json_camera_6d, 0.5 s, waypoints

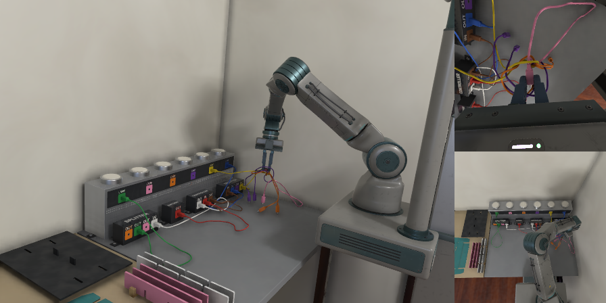R 161 68 1556, -12 99 2, 98 13 -13, 12. Camera 573, 8 -97 -22
{"arm": {"position": [0.161, 0.068, 1.556], "rotation": [0.133, -0.004, 0.991, 0.983, 0.126, -0.132], "gripper": 0.012}}

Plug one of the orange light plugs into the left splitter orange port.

{"arm": {"position": [0.156, 0.055, 1.559], "rotation": [0.230, -0.022, 0.973, 0.964, 0.143, -0.224], "gripper": 0.007}}
